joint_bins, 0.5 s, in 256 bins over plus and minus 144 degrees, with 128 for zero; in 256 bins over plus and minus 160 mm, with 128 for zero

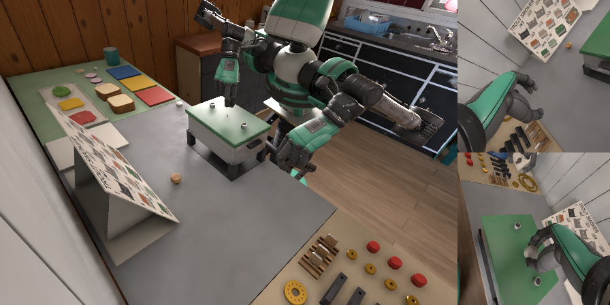R joints 134 30 -96 109 100 -60 34, 447 64 226, -1 -1 -100, 64 76 -1, 24, tips 15 26 124, 24 64 125, 6 65 125, -10 43 56, -22 41 51. L joints 108 89 -68 106 96 -79 3, 485 405 230, 0 0 -100, -97 26 0, 45, tips 15 -17 124, 24 -77 125, 6 -76 126, -10 -40 66, -21 -39 60. Torso joints 174. Base. Camera 904 668 638, -47 -60 -65, -82 57 7

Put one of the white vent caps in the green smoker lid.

127 115 128 119 126 130 133 25 128 128 128 128 128 128 128 127 128 128 128 128 128 128 128 128 128 128 128 128 128 128 118 128 128 128 128 128 128 128 128 128 128 128 128 128 128 128 128 128 128 128
